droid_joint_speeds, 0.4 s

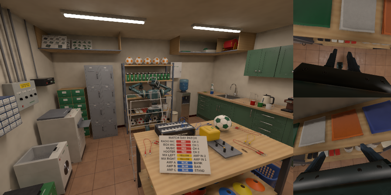R joints 96 56 -53 134 -102 102 -114, 414 -196 333, 71 7 -70, 10 -100 0, 110. L joints 132 56 -96 121 -77 90 -120, 409 206 314, 43 -5 -90, -9 -100 1, 32. Torso joints 387. Base. Camera -2514 801 862, 94 -24 -23, -25 -97 -1

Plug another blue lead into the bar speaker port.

[0.01, -0.03, -0.02, -0.02, -0.01, 0.01, 0.01, 0.00, -0.01, 0.02, -0.01, -0.01, -0.01, -0.01, -0.02, 0.71, 0.000, -0.128, -0.110, -0.332]
